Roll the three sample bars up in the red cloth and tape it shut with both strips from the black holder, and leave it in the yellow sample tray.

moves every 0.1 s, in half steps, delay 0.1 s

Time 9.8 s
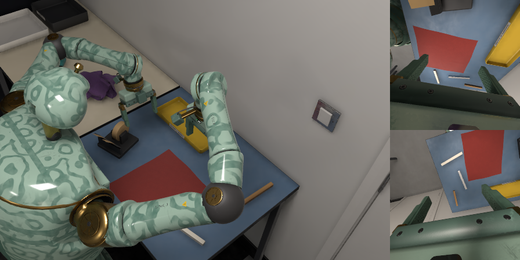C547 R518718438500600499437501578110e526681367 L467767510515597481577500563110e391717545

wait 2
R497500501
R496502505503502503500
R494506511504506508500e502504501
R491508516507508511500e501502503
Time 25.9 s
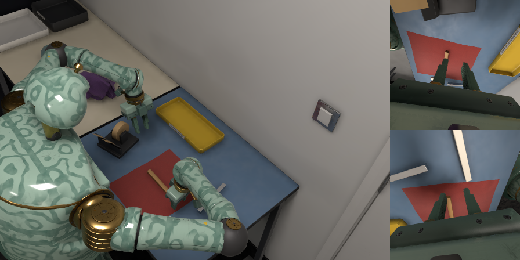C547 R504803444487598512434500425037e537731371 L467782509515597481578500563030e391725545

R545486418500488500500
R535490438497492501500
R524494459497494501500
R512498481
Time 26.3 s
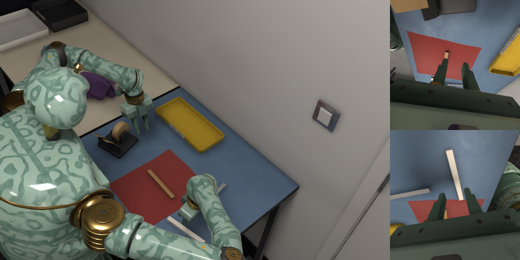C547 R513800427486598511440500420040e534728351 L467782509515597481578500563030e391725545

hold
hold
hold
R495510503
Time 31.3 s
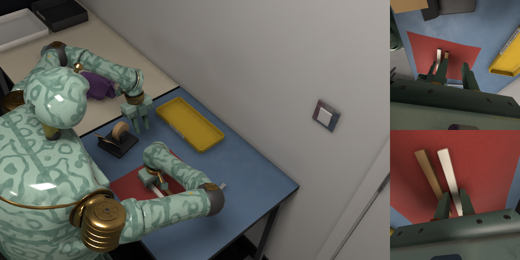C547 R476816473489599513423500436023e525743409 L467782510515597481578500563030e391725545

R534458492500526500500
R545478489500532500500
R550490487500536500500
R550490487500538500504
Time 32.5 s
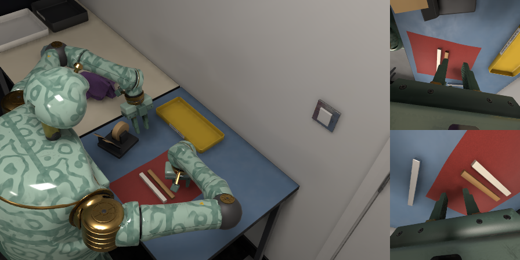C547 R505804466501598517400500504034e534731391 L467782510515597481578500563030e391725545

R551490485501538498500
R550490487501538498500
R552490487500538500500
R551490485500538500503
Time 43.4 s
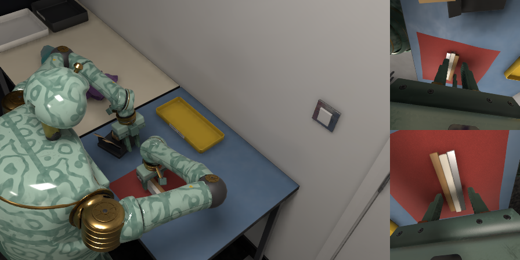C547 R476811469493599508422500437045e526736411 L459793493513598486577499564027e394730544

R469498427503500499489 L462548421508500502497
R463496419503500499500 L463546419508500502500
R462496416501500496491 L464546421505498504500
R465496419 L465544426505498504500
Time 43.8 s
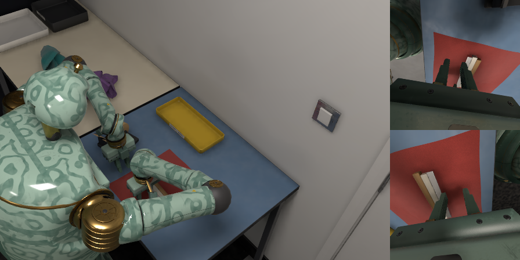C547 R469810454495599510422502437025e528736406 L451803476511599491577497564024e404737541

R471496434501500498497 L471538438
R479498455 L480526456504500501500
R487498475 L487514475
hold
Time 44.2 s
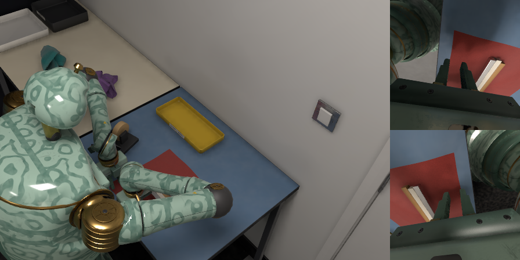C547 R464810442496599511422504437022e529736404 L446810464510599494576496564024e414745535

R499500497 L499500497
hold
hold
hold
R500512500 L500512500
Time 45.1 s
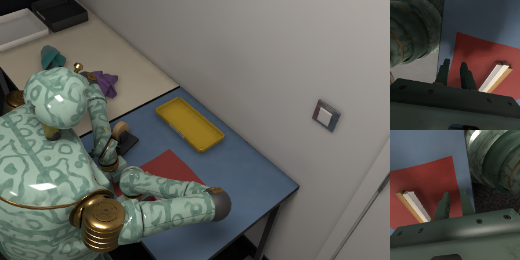C547 R464816441496599510422503437022e529740403 L446816464509599494577497564024e414749533

R501528498 L498526499
L498514499
R500504500
hold
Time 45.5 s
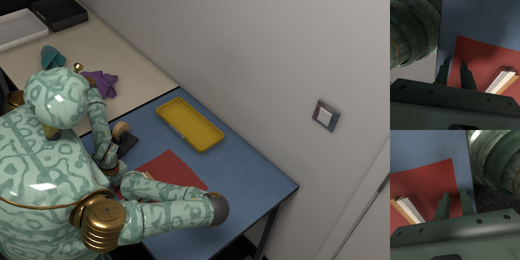C547 R464820441496599510422504437022e528744402 L446821464509599494577497564024e413752532

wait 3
R498502499 L500502500
R498504499 L500504500
R498506499 L498506499
R500506500 L499506497
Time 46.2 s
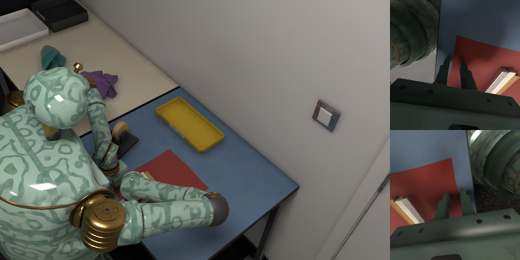C547 R464821441496599510422504437022e528745402 L446822464509599494577497564024e412753532

R500508500 L501506498
L501508498
R500506500
R500506500500500500478 L500506500500500500476
hold
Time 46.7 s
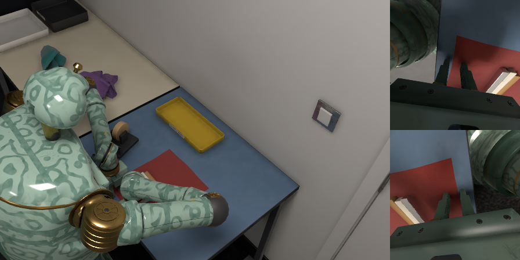C547 R464821441496599510422503437022e528745402 L446822464509599494577497564024e413753532

hold
R500506500
hold
hold
R502486501499500502500 L500486500497500503500
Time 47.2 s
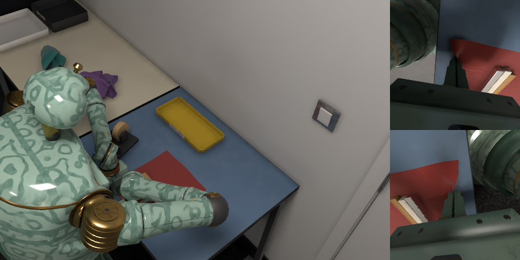C547 R464821441496599510422504437002e528745402 L446822464510599495577496564002e413753532

R505466504496500505500 L503464503494500506500
R512448508496500507500 L510446509494500506500
R517440512493500508500 L516438516493500508500
R523440520493500510500 L522440522493500510500
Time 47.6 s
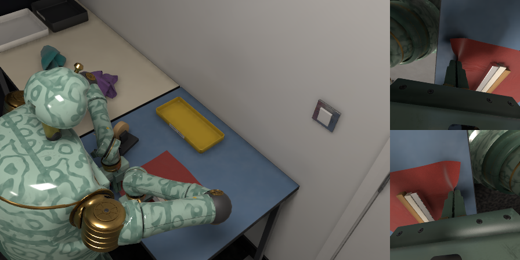C547 R466815442493599508422500437002e530740401 L447815465506599491577501564002e413748534

R531446527491500510500 L531446527492500512500
R538456531490500512500 L538456531490500512500
R542466532489500515500 L542464534488500513500
R545478535486500517500 L544476539487500515500
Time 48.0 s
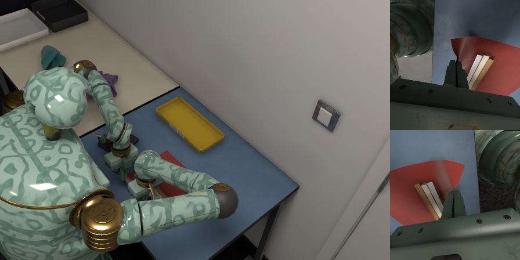C547 R472804448486599502423491437002e532729399 L454804470499599485576511564002e414737537

R549488539486500517500 L547488542486500517500
R549502539484500518500 L548502541486500519500
R545516535484500518500 L547516538486500519500
R542530532486500519500 L541530536486500517500
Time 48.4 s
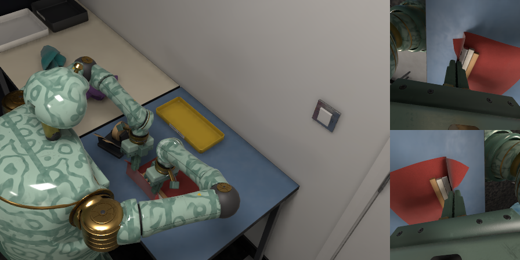C547 R482801456473596492425474439002e533728399 L464801479487596475574527562002e415735537

R539538529486500517500 L538538533486500517500
R533542523487500515500 L529544526486500517500
R524542516488500513500 L521544519489500515500
R515538511488500511500 L514540515490500512500
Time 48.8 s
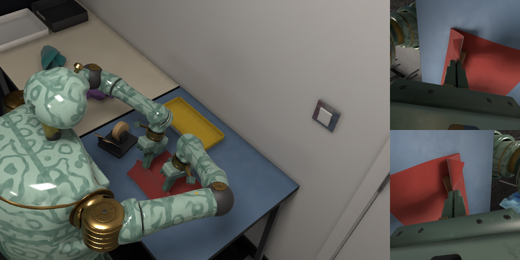C547 R490808462461590483430458442002e529735404 L472808486475590464569543558002e421740533

R510530507491500508500 L509532511493500508500
R506518502 L503520505498500506500
R503508499497500501516 L497508501501500503516
hold
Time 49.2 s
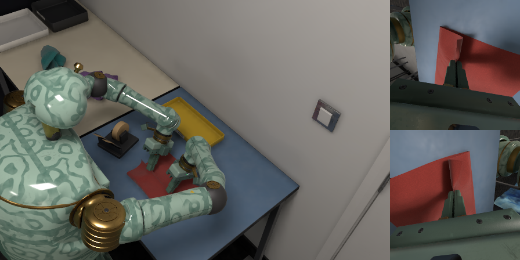C547 R493814465454586478433450445002e526740408 L475814488469586459566551556002e425745528

hold
hold
R500498500501498498500 L501498498
R506490506504498495500 L509490505503500497500
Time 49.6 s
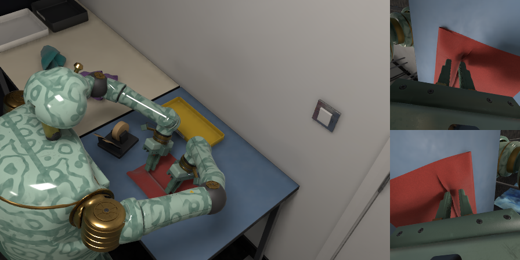C547 R493814465454586477433450446018e526741409 L474815488469586459566550556018e425745529

R517482514507500492504 L517482514507500492504
R527474521511500487500 L524474522510500488500
R531470527514500483500 L531470527514500483500
R535474528517500478500 L535474530519500479500
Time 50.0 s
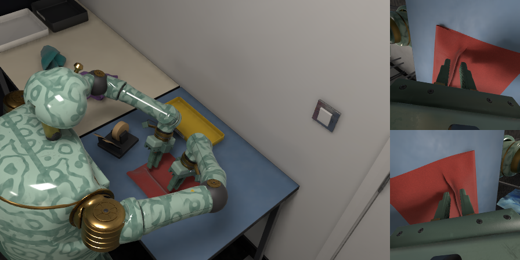C547 R496811467460589481431456443022e527738409 L478812491473589463568545558022e425742529

R537482529521500475500 L535482530522500476500
R538488531523500474500 L538490531523500474500
R542494534521500473500 L543496535521500473500
R555504545518500476500 L554504547518500476500
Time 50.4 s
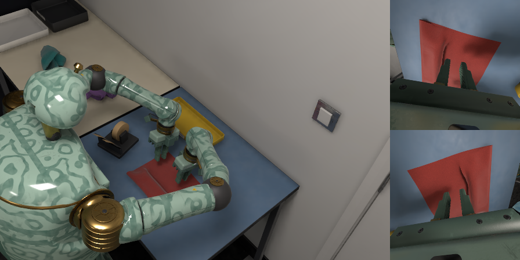C547 R504807474476597494425477438022e529733407 L485808497489597477574524563022e424738531

R565512552514500481500 L562512556516500482500
R555514545510500488500 L554514547510500488500
R535512528507500492500 L535510528507500492500
R515504513 L515504511
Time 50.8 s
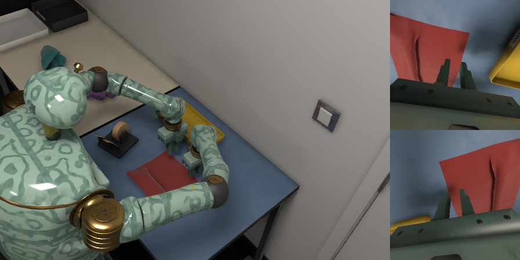C547 R516809483489599504423494437022e527735410 L497809507501599487576507564022e427740529

hold
L500500500
R501500498
hold
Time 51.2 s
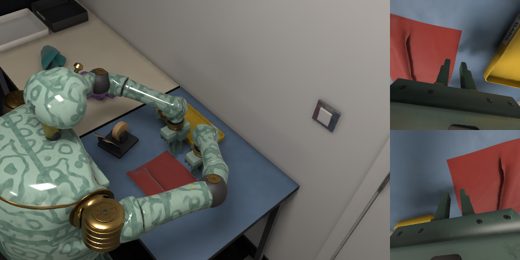C547 R518810485491599506423496437022e526735411 L499810509503599489576504564022e428740528

hold
hold
L498498499
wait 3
R496512499 L496512494
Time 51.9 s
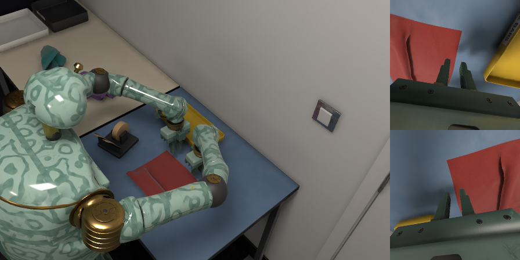C547 R518810485491599506423496437022e526735411 L499810509503599489576504564022e428740528

R493528496 L490528491
R493538496 L490538491501500498500
R495540496 L494540492
R497534497 L496536494
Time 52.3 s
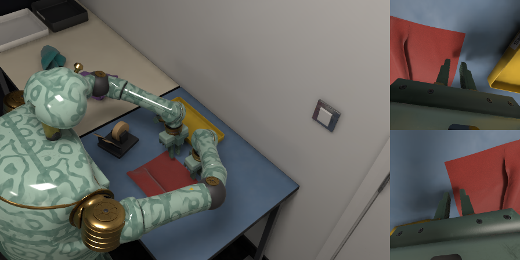C547 R517816484491599506423496437022e525738411 L498816507504599489576504564022e427743528

R499528497 L497530497
R498516499 L498516499
hold
hold
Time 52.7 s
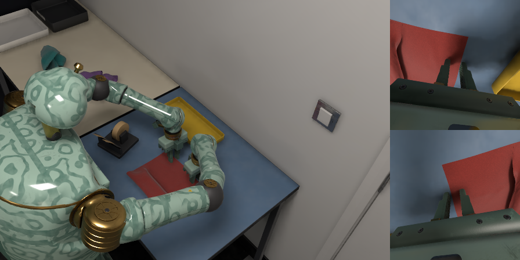C547 R517821484491599506423496437022e524742411 L497821507504599489576504564022e427747527

hold
R501500498 L500500500
R500504500 L500504500
R498506499 L501508498
R498508499 L499510497
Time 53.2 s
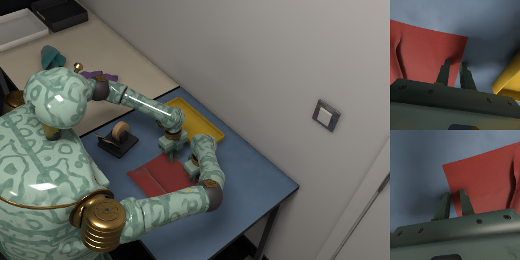C547 R517821484491599506423497437022e524742411 L497822507504599490576503564022e427747526

hold
R498510499 L498508499
R498508499499500502478 L498508499499500502490
L498508499499500502490
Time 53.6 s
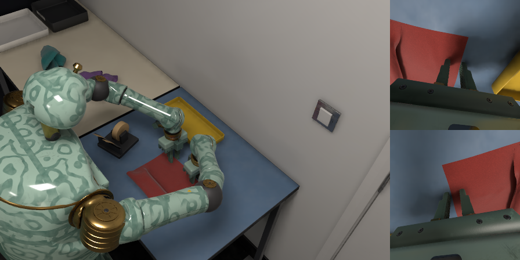C547 R517821484491599506422497437019e524743412 L497822507505599490576503565022e427747526

L498508499499500502490
L499508497500500500494
L499508497500500500495
hold
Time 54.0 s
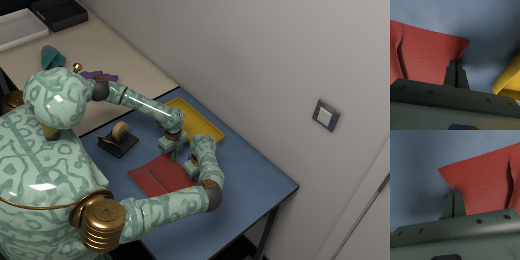C547 R517821484491599506423497437002e524743412 L497822507505599490576503565002e427747526

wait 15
R500510500 L500510500
hold
L498508499
R500508500 L498508499499500502495
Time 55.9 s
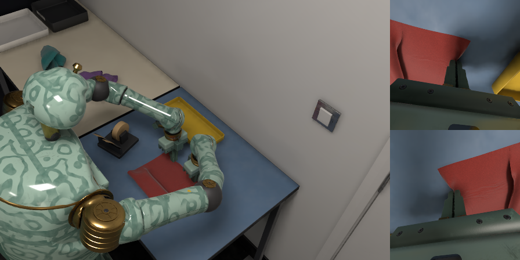C547 R517821484491599506422497437002e524743412 L497822507505599490576503565002e427747526

hold
hold
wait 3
R497490495501500498500 L496490499501500498500
R492470491503500497500 L491470495501502496500
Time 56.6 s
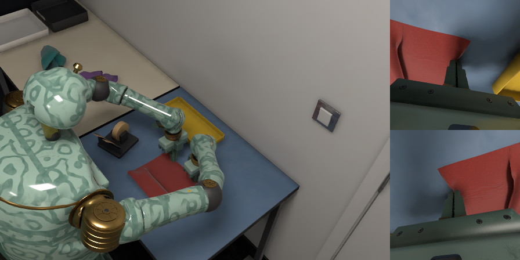C547 R517821484491599506423496437002e524743412 L497822507504599490576503565002e427747526

R484448484503500497500 L483448488503502497500
R472438474503500497500 L471440478503500497500
R456438461 L457438465
R442442450 L441442454499500502500
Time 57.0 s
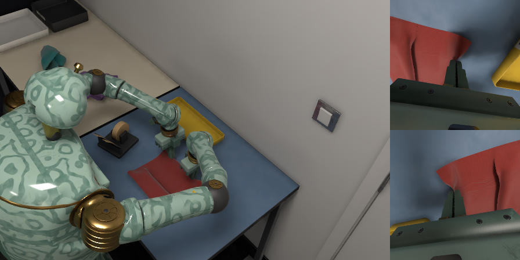C547 R514812481493599509422500437002e528737407 L494813504507599492577500564002e423742531

R432450443497500501500 L432452445
R425462438495500503500 L425462438496500505500
R420476435 L422474435
R420486435497500503500 L420486435
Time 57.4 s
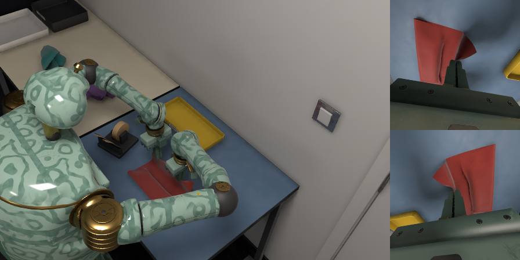C547 R500802470493599508422500437002e532729400 L481802493507599491576501565002e417736536

R420502436497500503500 L422502435499502504500
R421518437497500503500 L424520436498502506500
R432538445497500503500 L434538443496500505500
R446550453 L446548453
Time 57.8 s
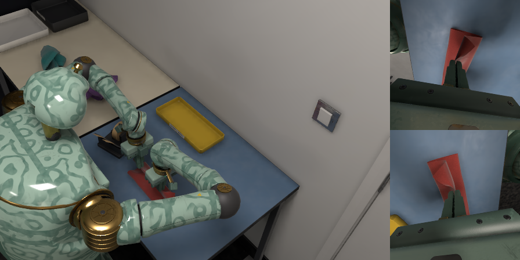C547 R483802457491599507422498437002e533728398 L465802480505599490577503564002e414735538

R457558463 L457556463
R465560472499500502500 L467558473
R473552479 L475550479499500502500
R481536486 L484536484
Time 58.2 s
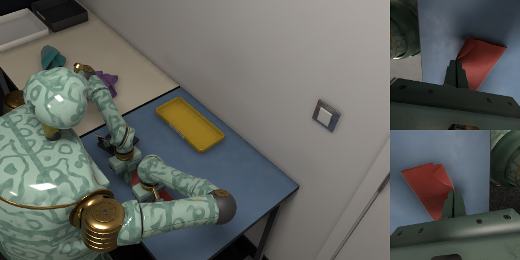C547 R474813449490599505422496437002e531737398 L455814472503599489577505564002e412744536

R490518491 L490520491
R497506497500500500518 L497506497500500500518
hold
hold
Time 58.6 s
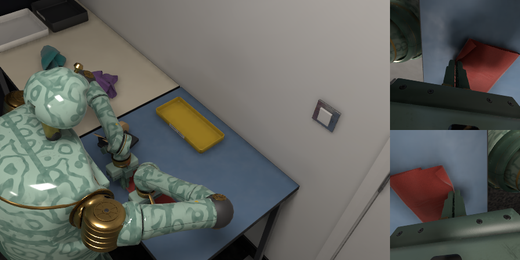C547 R471818447490599506422496437002e530741398 L453819470503599489576505564019e412748535

hold
R500498500 L498498499
R499488497 L496490499
R497476495500500500507 L496478499500500500507
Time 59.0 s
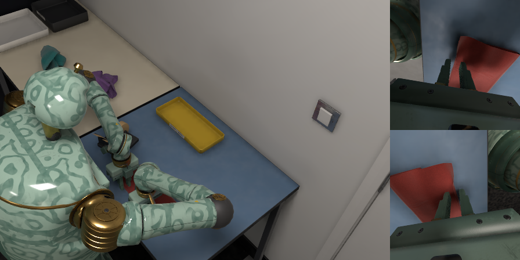C547 R471818447490599505422495437020e530741398 L453819470503599489576505564020e412748535

R510466495501500498500 L496466511501500498500
R529464495503500497506 L499462529503500497506
R554470496504500495500 L504470552504500495500
R568480497504500495500 L509482564504500493497
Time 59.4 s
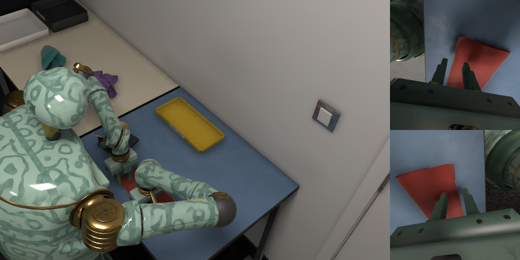C547 R474812446491599506422497437033e532736396 L452813473504599489576504564033e410743537

R557492499 L510492554
R537500501 L510500535503500499500
R518502504 L505502516
R506500502501500498497
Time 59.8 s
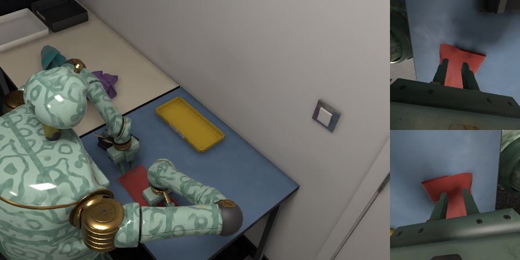C547 R486810446493599508422500437033e535733388 L455810483507599491577500564030e403740540

hold
hold
hold
hold
R501514498 L500514500
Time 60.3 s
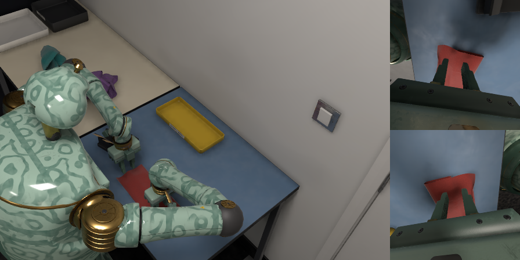C547 R486810446494599508422500437030e535733388 L455811484507599492577500564030e403740540

R503528499 L497528501
R503536499499498502500 L497534501
R501534498 L499532502
R501532498500500500500 L497530501
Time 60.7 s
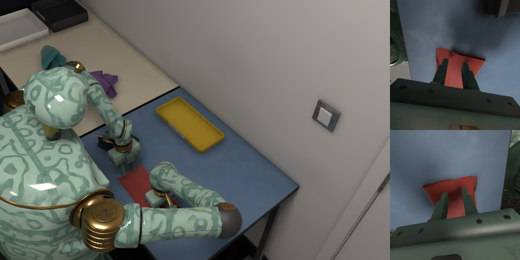C547 R487815446493599508422500437030e534736388 L455815484507599492577500564030e402743540

R501526498 L498526499
R501514498 L500516500
R500504500
hold
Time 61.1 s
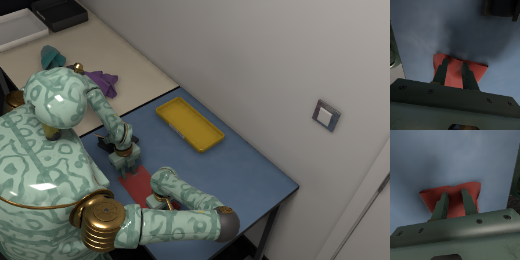C547 R487820446493599508422500437030e534740387 L455821485507599492577500564030e402746539

L498498499
hold
R498502499 L498502499
R498504499 L501506498
R498506499 L501508498
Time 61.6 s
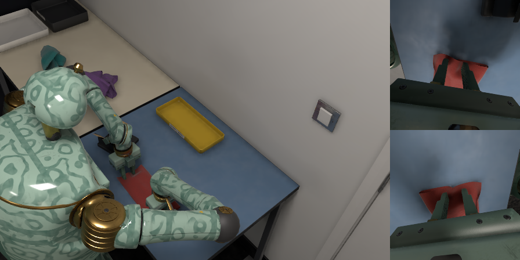C547 R487821446493599508422500437030e534740387 L454821485507599492577500564030e402746539

R498508499 L501506498
R498510499 L500506500
R500508500500500500490 L500508500500500500490
R500508500499500502490 L500508500499500502490
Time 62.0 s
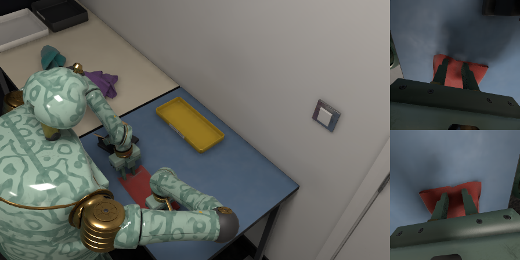C547 R487821446494599509422501437030e533740387 L455822484507599492577499564030e402747538

R499508497499500502490 L498506499499500502490
R499506497499500502490 L498506499499500502490
R499506497497500501494 L498506499499500502494
R499508497497500501495 L498506499500500500495
